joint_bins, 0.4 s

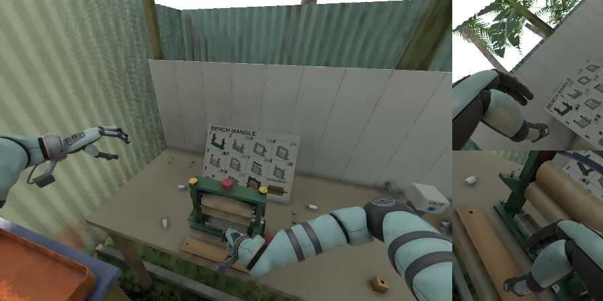R joints 67 41 -94 117 34 -76 135, 410 -30 59, 6 26 -96, 99 9 8, 50, tips 13 7 105, 18 68 106, 3 70 105. L joints 35 54 2 100 115 -63 -15, 541 259 383, 47 -49 -73, -45 58 -68, 41, tips 13 -13 104, 18 -66 105, 3 -66 105. Torso joints 332. Base. Camera 108 -6 643, 84 -7 -54, -8 -100 0

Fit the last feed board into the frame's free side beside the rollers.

142 168 107 140 75 224 54 130 128 133 128 128 127 128 128 126 128 107 99 108 153 96 140 89 128 128 128 128 128 128 128 128 128 128 128 128 128 128
